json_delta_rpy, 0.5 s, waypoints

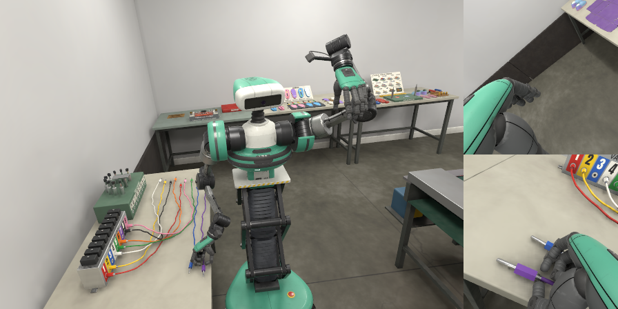R 319 -326 819, 34 0 -94, 1 -100 0, 7, tips 18 32 107, 18 63 108, 7 44 74, -10 40 66, -21 39 60. L 407 223 1500, 0 0 -100, -100 0 0, 96, tips 15 12 123, 21 -106 124, 4 -106 125, -13 -107 122, -28 -104 102. Base. Camera 1262 -183 1766, -91 3 -40, 7 99 -9

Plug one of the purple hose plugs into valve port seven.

{"right": {"position": {"x": 0.0, "y": 0.0, "z": -6.3}, "grip": 0.03, "thumb": {"thumb_x": -0.6, "thumb_y": 4.4, "thumb_z": 0.2}, "index": {"index_x": 0.1, "index_y": -4.2, "index_z": 0.7}, "middle": {"middle_x": -0.1, "middle_y": 0.4, "middle_z": -0.7}, "ring": {"ring_x": -0.1, "ring_y": 0.0, "ring_z": -0.5}, "little": {"little_x": 0.3, "little_y": -0.1, "little_z": 0.0}}, "left": {"position": {"x": -0.3, "y": 0.0, "z": 0.1}}}
